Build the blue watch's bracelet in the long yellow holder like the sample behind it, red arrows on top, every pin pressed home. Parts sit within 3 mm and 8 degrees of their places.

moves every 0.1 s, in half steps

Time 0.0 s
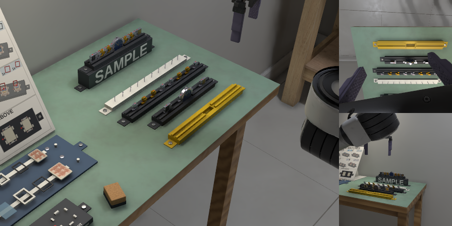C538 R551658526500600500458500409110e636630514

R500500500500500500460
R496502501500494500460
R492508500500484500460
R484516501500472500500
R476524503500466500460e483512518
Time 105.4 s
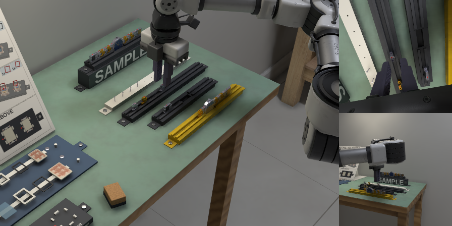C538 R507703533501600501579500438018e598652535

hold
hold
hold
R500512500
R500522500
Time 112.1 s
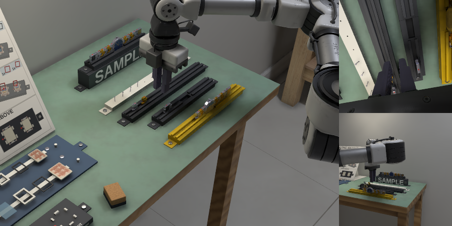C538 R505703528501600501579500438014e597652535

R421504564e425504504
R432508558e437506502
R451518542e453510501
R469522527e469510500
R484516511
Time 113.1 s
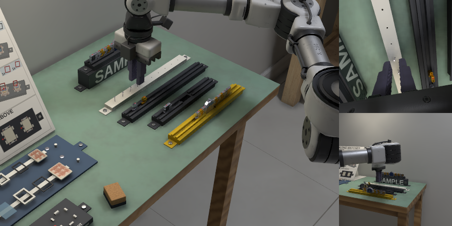C538 R492707538500600501579501438014e582654536

R500522500
R500516500
hold
R500502500
hold
R500500500500500500486
hold
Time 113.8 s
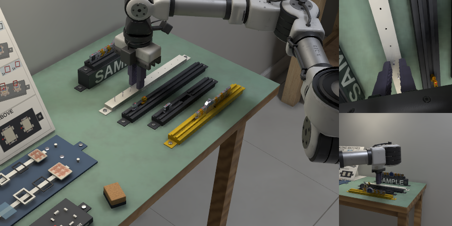C538 R492710538500600501579501438014e582656536

hold
hold
hold
hold
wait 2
R500480500
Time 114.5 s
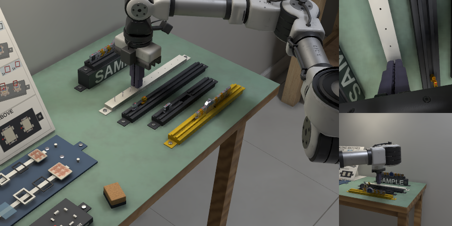C538 R492710538500600501579500438002e583656536

R502462500
R513458491
R529468480e526480499
R550474462e551480498
R570474450e569482497
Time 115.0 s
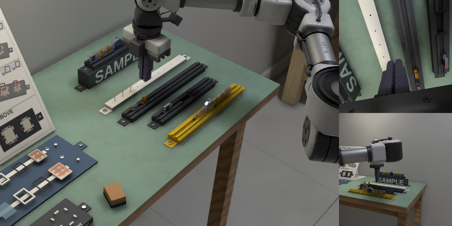C538 R499701533500600502579501438002e588651536

R582484439e578492495
R587494436e584496492
R589502434e581500488
R589502434e579502485
R582500439e574502483
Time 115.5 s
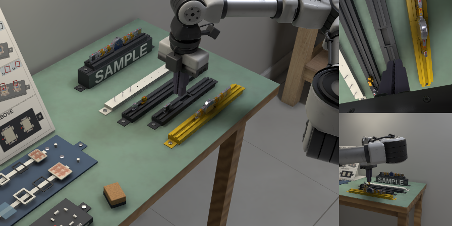C538 R521700518500600502579501438002e608650533

R571502445e564502483
R552504461
R532506475
R514506489
R505508495
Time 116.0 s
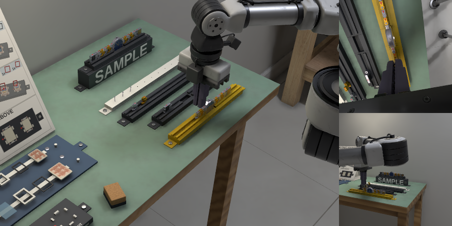C538 R530701510501600501579500438002e618651530

hold
hold
hold
R500502500
R500506500
R500508500
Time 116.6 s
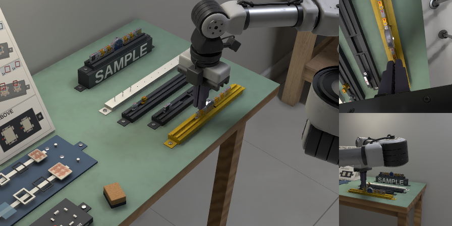C538 R530702510501600501579500438002e618652530

R500508500
hold
hold
hold
R500506500
R500510500
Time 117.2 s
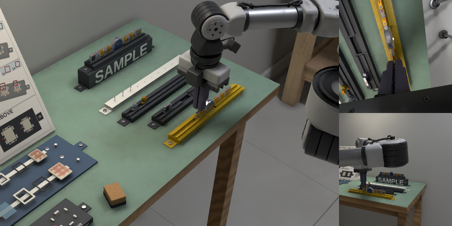C538 R530703510501600501579500438002e618652530

R500514500
R500512500
R500510500
hold
hold
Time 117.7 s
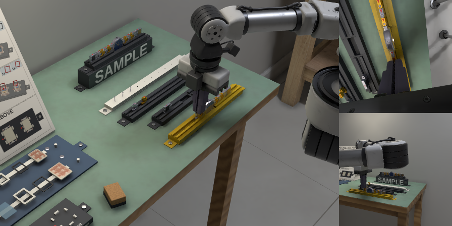C538 R530705510501600501579500438002e618653531

R500502500
hold
R500502500500500500510
hold
hold
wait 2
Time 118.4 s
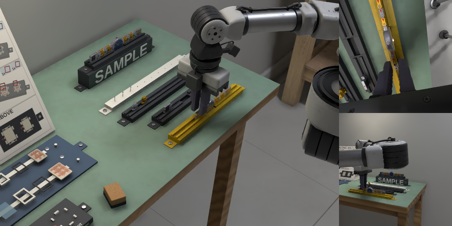C538 R530706510501600501579500438012e618654531

hold
R498494500
R496482503
R493478507
R490486510
R489500508
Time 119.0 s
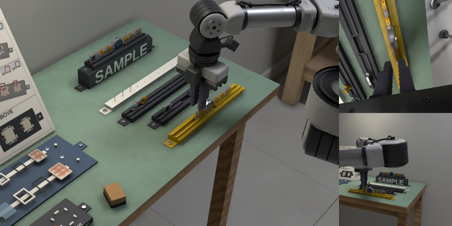C538 R529702512501600501579500438012e617652531

R494508503
R498514500e500500500
R500516500
R500520500
R500524500
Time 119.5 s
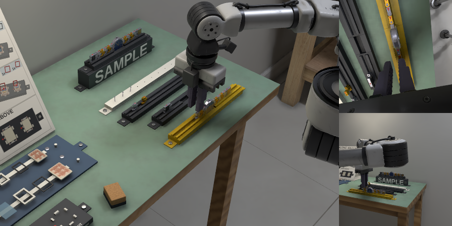C538 R528705512501600501579500438012e616653531

R500524500
hold
hold
hold
R500498502
